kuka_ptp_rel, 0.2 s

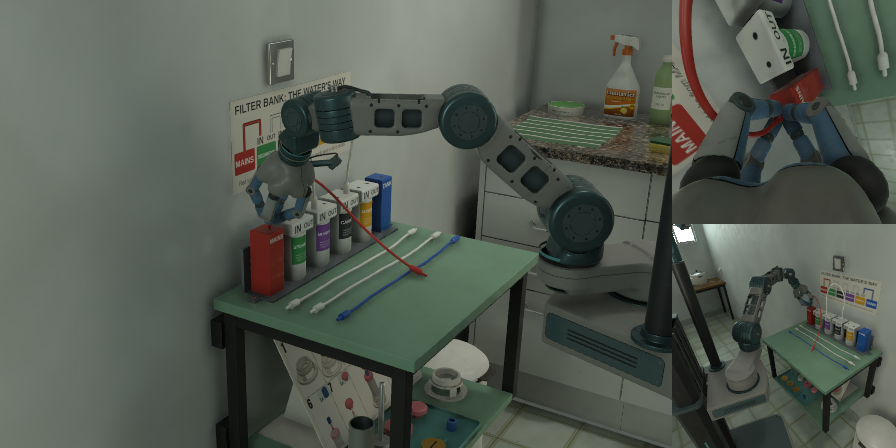R joints -63 14 42 58 44 53 -115, 609 459 174, 50 -5 -86, -46 83 -32, 6, tips 0 -16 156, 8 0 155, 0 9 155, -17 0 157. Torso joints 528. Camera -655 1367 719, 72 -61 -34, -65 -76 1

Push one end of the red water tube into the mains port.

PTP_REL {A1 -0.41, A2 0.65, A3 -0.03, A4 1.65, A5 -1.64, A6 -1.18, A7 1.76}
GRIP(0.0)
